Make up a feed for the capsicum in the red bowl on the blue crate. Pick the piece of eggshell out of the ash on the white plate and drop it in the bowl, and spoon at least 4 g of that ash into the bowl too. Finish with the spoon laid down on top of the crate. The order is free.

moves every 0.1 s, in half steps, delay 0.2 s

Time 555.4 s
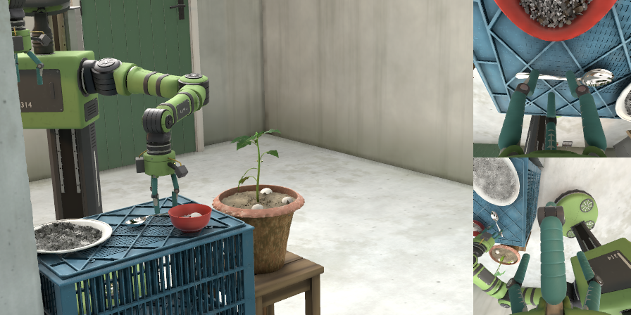C516 R348579729500600500401500514102e291536766 L441657707500600500465500406052e462593774

L487414531
L491452518
L497484508
hold
hold
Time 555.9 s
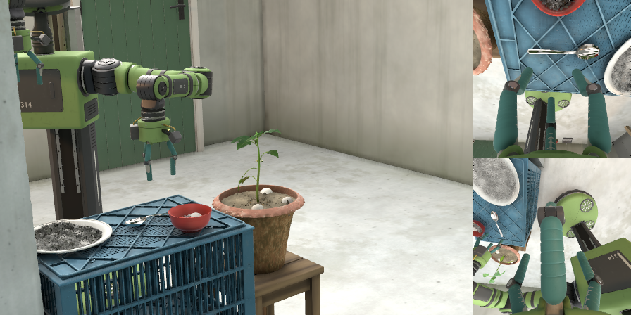C516 R348578729500600500401500514102e291536766 L438637713500600499465499406071e464589778

hold
hold
hold
hold
hold
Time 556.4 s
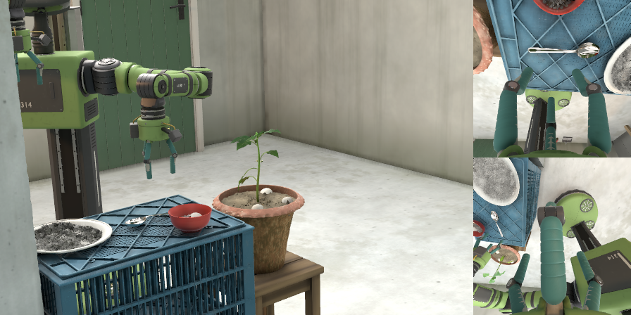C516 R348579729500600500401500514102e291536766 L438637714500600500465500406071e464588778

hold
hold
hold
hold
hold
